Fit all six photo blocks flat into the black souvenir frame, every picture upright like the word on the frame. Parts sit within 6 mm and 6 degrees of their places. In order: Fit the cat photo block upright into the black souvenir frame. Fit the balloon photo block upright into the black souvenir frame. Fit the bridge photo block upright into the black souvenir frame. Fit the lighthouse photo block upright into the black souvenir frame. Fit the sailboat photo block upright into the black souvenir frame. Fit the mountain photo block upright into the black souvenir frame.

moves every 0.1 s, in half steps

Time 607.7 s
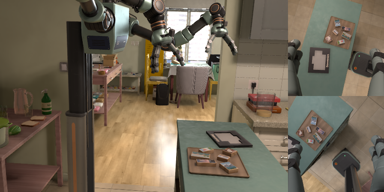C513 R525535542528594482419513442126t500425646i512574647m488574647e439458519 L601524622501585448401496491126t500575645i512426647m488426647e538518675

B533479415
B534479415
B534479414
B534479414
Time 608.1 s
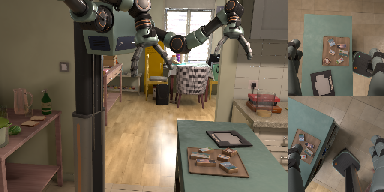C513 R507535514523594476408513463126t500425646i512574647m488574647e418458512 L600524573488585449401495515126t500575645i512426647m488426647e551518640

B534479414
B533480418
B530482423
B528482427
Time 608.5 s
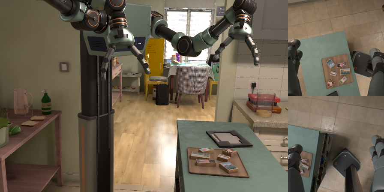C513 R483535491517594472402513486126t500425646i512574647m488574647e396459510 L587524527477586454408495538126t500575645i512426647m488426647e556518604

B527483431
B525486439
B521488448
B518490455
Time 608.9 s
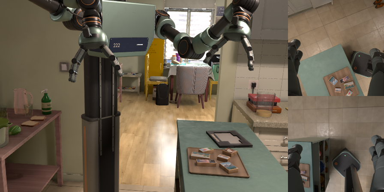C513 R462535478511594469401513503126t500425646i512574647m488574647e380458513 L570524495469586459416496554126t500575645i512426647m488426647e554518576

B514492465
B511495474
B506497485
hold
